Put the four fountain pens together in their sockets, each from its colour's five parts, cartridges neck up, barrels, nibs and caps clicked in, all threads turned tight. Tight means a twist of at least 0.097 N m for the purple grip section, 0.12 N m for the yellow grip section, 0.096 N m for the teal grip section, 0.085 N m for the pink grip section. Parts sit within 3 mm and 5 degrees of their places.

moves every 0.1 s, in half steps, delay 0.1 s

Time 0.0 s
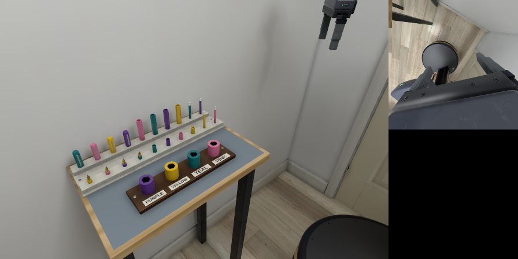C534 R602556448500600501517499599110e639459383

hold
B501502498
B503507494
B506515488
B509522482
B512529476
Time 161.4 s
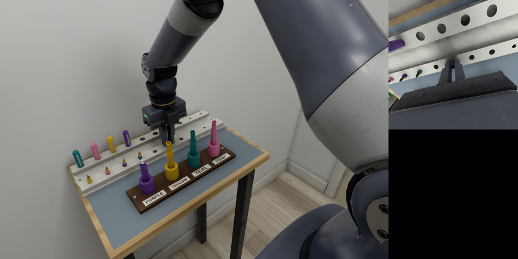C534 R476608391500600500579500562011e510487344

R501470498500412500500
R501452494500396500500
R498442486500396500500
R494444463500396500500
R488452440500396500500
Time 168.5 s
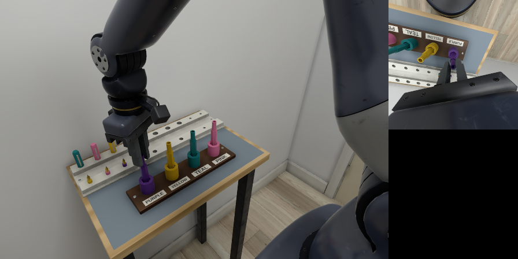C534 R467588350500600500462500408020e514468316

R503498499500412500500
R503498499500394500500
R502498501499392502500
R503498499499390502500
R502500501500392500500
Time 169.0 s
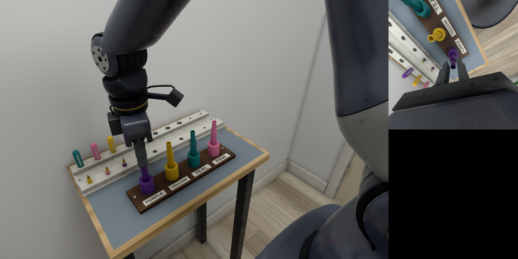C534 R467588350500600500545500411021e514468316

R502500501500392500500
R501498498500390500500
R503498499500390500500
R503500499500390500500
R502500501500390500500
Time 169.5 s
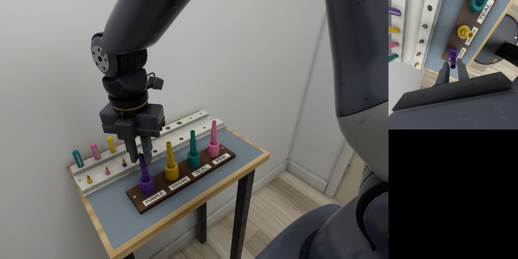C534 R467588350500600500600500494021e514468316

R500498500500392500500
R502498501500390500500
R503500499500392500500
R503500499500392500500
R501498498500390500500
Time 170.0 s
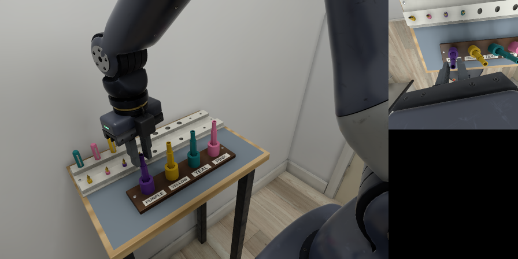C534 R467588350500600500556500583021e514468316

R502498501500390500500
R502498501500392500500
R502500501500392500500
R503500499500392500500
R503500499500392500500
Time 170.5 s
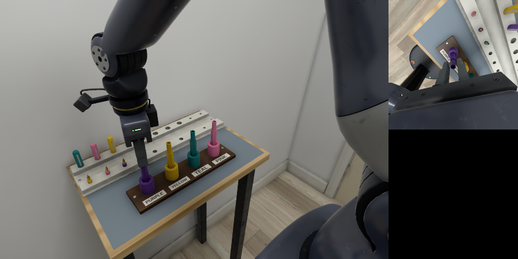C534 R467588350500600500457500590021e514468316

R501498498500392500500
R500498500500390500500
R502498501500390500500
R502500501500392500500
R503500499499392502500
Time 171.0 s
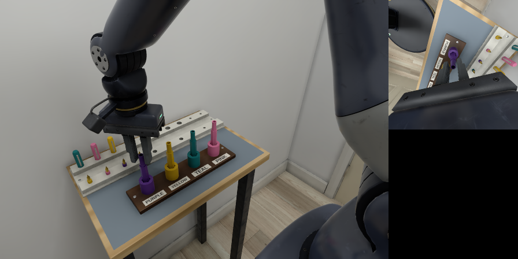C534 R467588350500600500400500508021e514468316

R503498499499390502500
R503498499500398500500
R502500501500436500500
hold
hold
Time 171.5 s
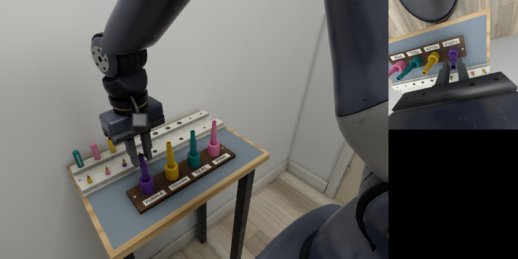C534 R467588350500600500425500434021e514468316

R501498498500500500479
hold
hold
hold
R502498501502508501500
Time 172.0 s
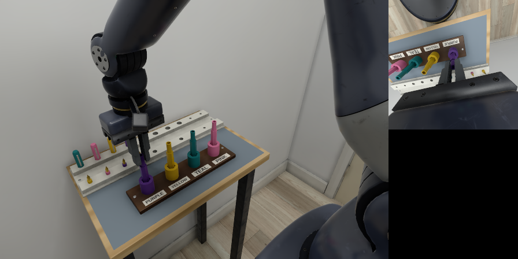C534 R467588350500600500425500434011e514468316

R502500501502546501500
R502500501500588500500
R502500501500606500500
R502500501500608500500
R503500499500608500500
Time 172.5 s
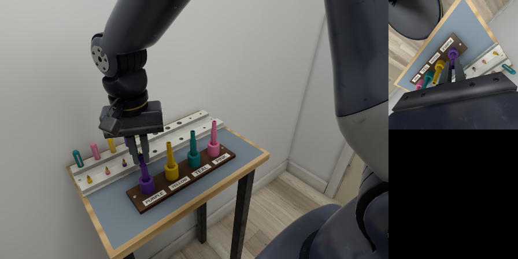C534 R467588350500600500400500493011e514468316

R503500499500610500500
R503500499500610500500
R502500501500610500500
R502500501500610500500
R503500499500610500500
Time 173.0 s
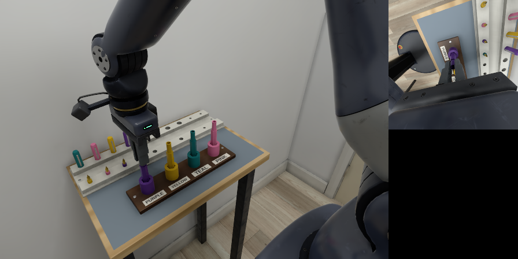C534 R467588350499600500444499583011e514468316

R503500499500608500500
R503500499500608500500
R502500501498610499500
R502500501498610499500
R503500499500610500500
